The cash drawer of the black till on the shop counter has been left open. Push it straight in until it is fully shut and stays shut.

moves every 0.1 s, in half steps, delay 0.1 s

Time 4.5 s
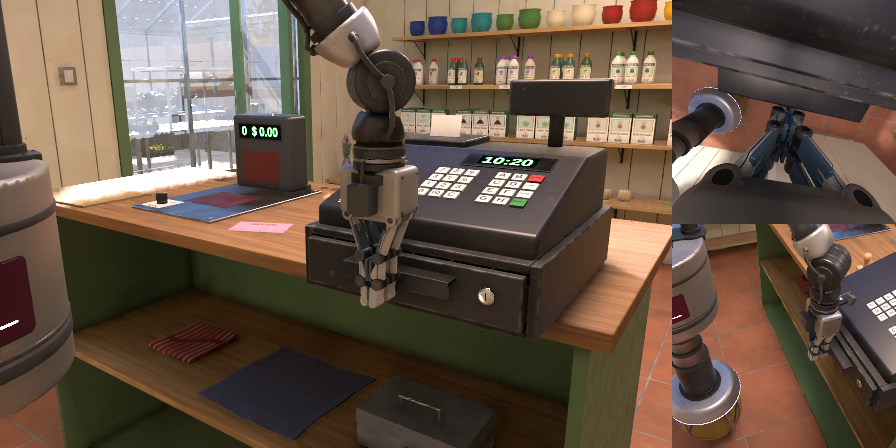C515 R516568420500600500580500440000e458445414

hold
hold
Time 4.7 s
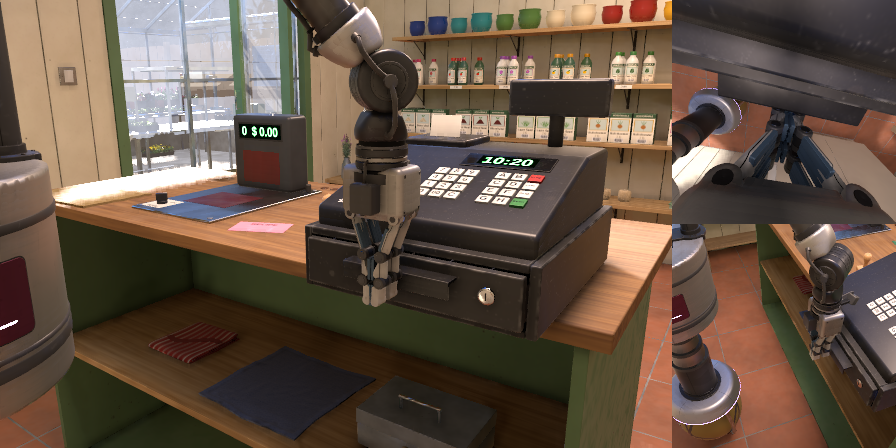C515 R516568421499600500580500440000e458446414

R492498488501500498540
R481494472501500498540
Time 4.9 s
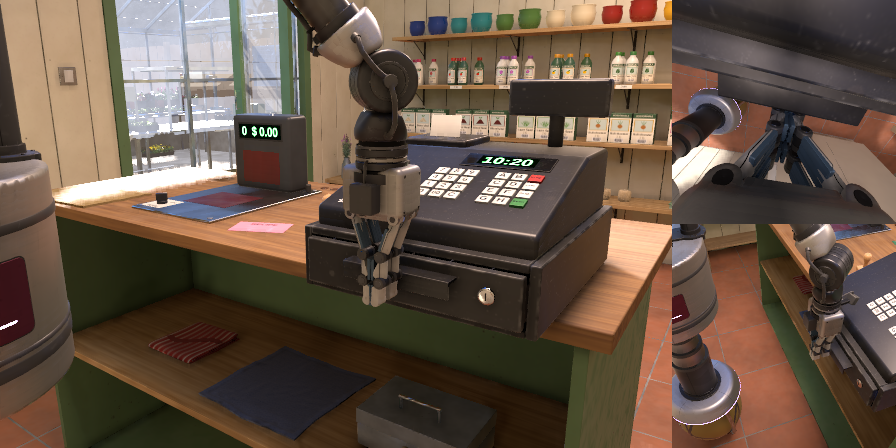C515 R516568421499600500580500440000e458446414

R466482453500500500540
R457468444500500500540
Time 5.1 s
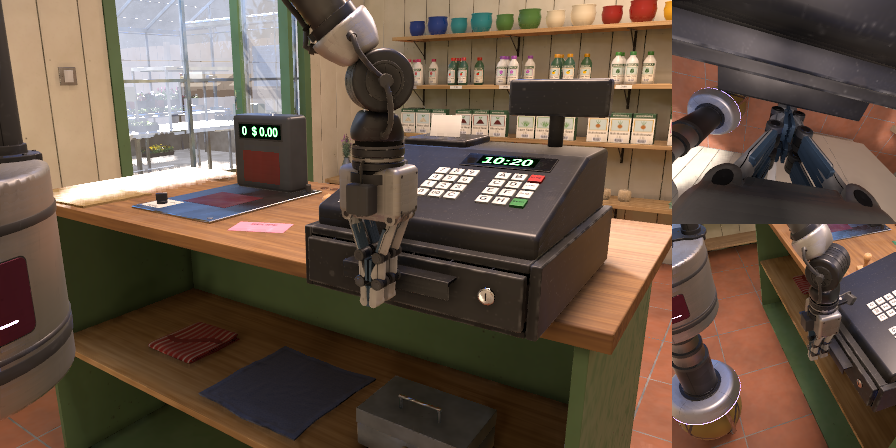C515 R514567419500600500580500440002e457444412

R457452444500500500540
R461442450499500502540
